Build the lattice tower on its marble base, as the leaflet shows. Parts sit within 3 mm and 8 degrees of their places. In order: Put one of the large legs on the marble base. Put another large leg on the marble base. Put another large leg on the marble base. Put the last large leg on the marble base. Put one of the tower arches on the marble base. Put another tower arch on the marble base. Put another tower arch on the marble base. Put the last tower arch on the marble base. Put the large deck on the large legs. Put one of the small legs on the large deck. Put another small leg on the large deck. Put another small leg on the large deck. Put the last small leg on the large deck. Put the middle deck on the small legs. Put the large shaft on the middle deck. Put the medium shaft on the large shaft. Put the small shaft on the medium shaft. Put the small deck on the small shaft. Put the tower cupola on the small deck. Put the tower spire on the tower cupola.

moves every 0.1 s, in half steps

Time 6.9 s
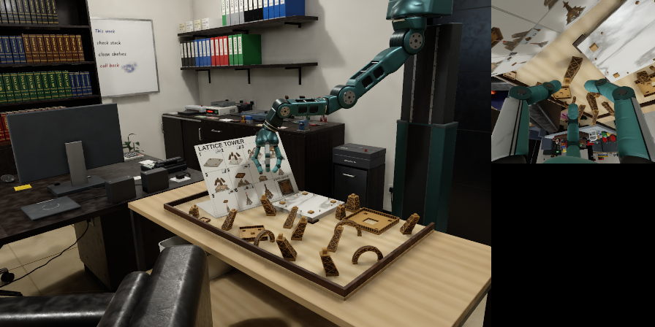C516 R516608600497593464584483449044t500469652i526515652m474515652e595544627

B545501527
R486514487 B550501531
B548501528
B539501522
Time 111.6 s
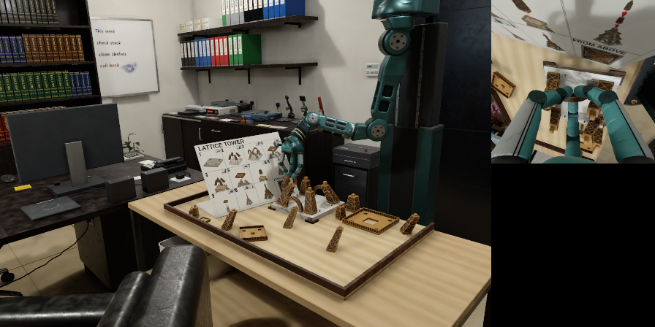C516 R541623622485596478596519521008t500490652i509505652m486508653e631579628

R508536495493506496500t499505498i493501497m514490492
R503522499t499505497i493501497m514490492
Rt499505497i493501497m514490492
Rt499504498i493501498m514490492
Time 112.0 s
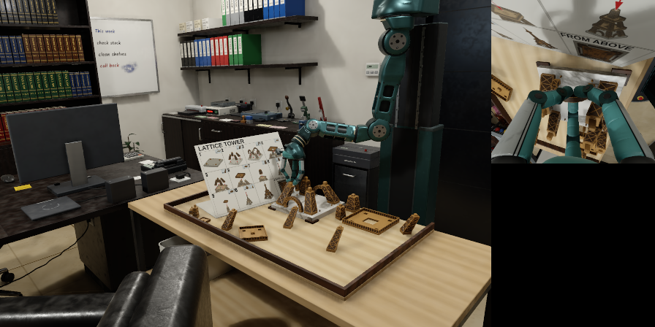C516 R542629622487596475597518518007t500491652i509505651m485508653e632579628

Rt499504498i493501498m514490492
Rt499504498i493501498m514490492
Rt499505498i493501497m514490492
Rt499505498i493501497m514490492
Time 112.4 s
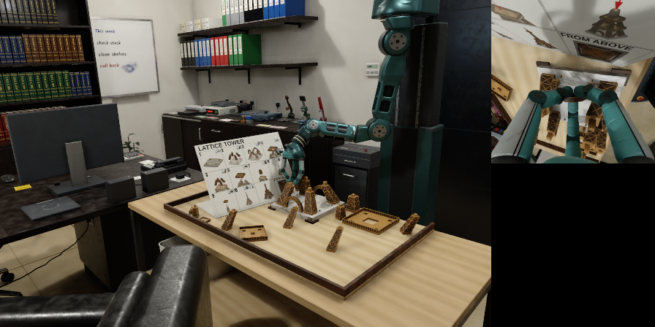C516 R542629622487596475597518518008t500490652i509505652m486508653e632579628

Rt499505498i493501497m514490492
Rt499505498i493501498m514490492
R501502498t499505498i493501498m514490492
R501506498500502500500t499505497i493501497m514490492
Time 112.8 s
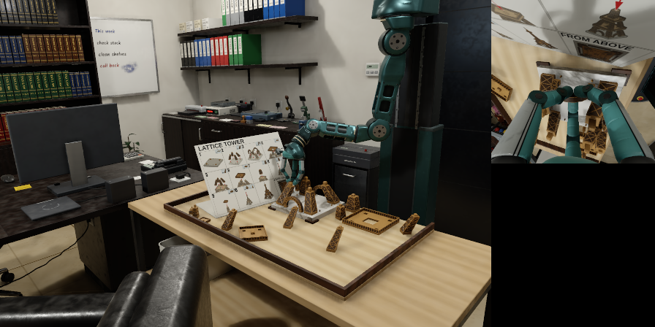C516 R542629621486596475597518518008t500490652i509505652m485508653e632579628

R501510498499504502500t499505497i493501497m514490492
R500514500501504503500t499504497i493501497m514490492
R502514501t499504498i493501498m514490492
R500512500500502500500t499504498i493501498m514490492
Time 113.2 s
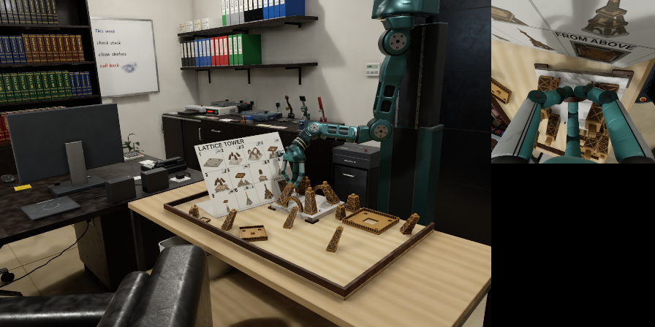C516 R542632621485596476597519516008t500490652i509505651m486508653e633579627

R500512500t499505498i493501498m514490492
R500512500t499505498i493501497m514490492
R500512500t500506497i492496495m513493494
hold
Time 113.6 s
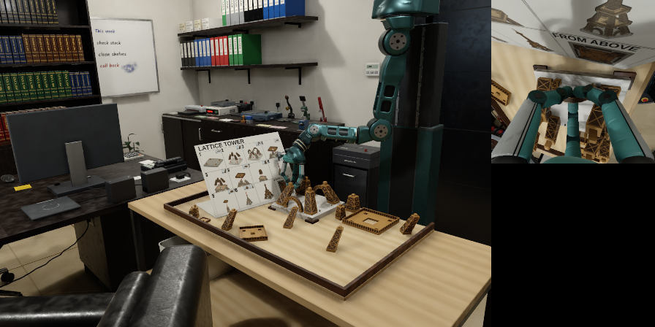C516 R542633621484596475597520515007t500490652i508505651m485508653e633579627

hold
R503508502
hold
hold
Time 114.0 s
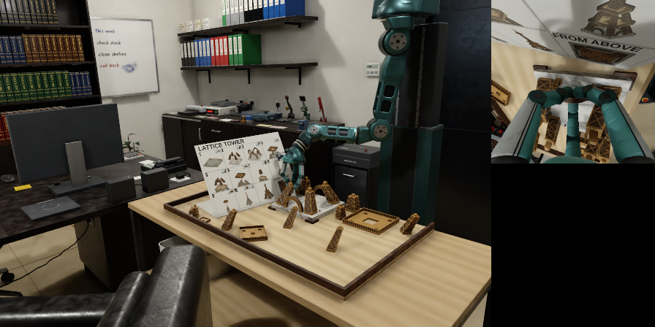C516 R542633621484596475597520515006t500491651i507504650m485509653e633579627

R503494502
R503484502500498500500
R504484505496496507500
R505490508492494514500
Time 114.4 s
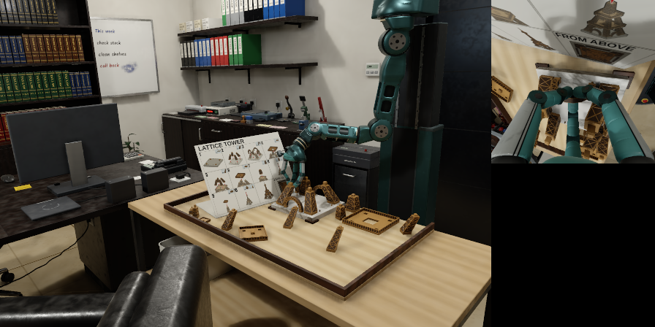C516 R542631622482595473596523517007t500491651i508504650m485509653e634579627

R504498505492496509500
hold
R498500499499500502500
hold
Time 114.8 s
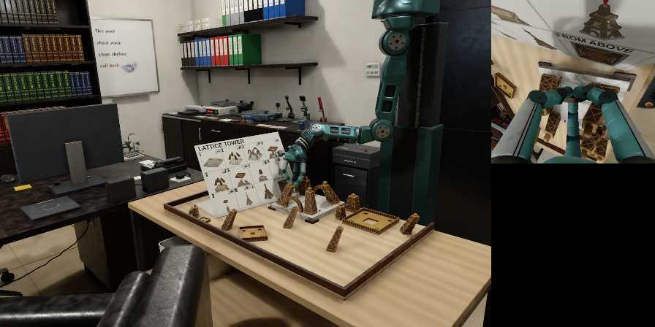C516 R542631622479593470595526517007t500491651i508504650m485509653e635580628

hold
hold
R500500500499498495500
R497502501499498490500
